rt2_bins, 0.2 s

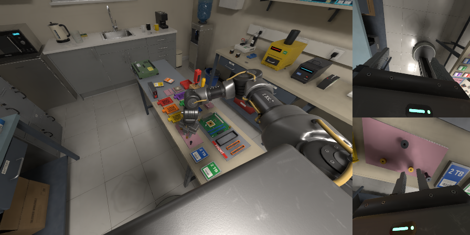R 466 -254 51, 0 0 -100, -81 -58 0, 28. L 477 416 437, 0 0 -100, 0 -100 0, 110. Base. Camera 121 -30 705, 59 -25 -77, -39 -92 0

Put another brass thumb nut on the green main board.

0 128 129 120 128 128 128 191 128 128 128 128 128 128 0 128 128 128
